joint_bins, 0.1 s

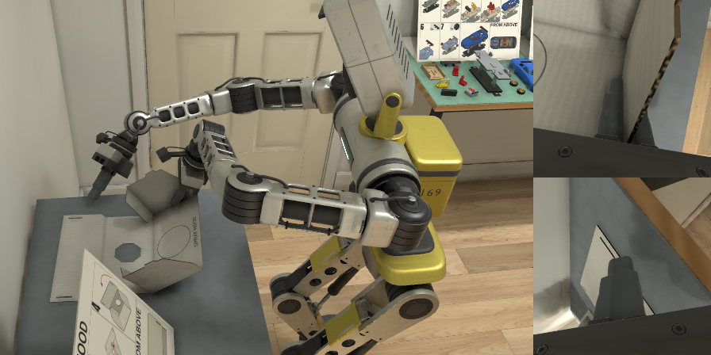R joints 66 30 -67 53 -78 43 43, 677 -146 31, 51 61 -61, -39 -47 -79, 0. L joints 95 -6 -104 78 -105 77 88, 477 -98 56, 38 2 -93, 1 -100 -2, 1. Torso joints 339. Base. Camera 464 980 1068, -14 -74 -65, -99 11 9

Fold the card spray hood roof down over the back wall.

128 128 128 128 128 128 128 0 129 123 116 142 103 131 156 0 128 128 128 128
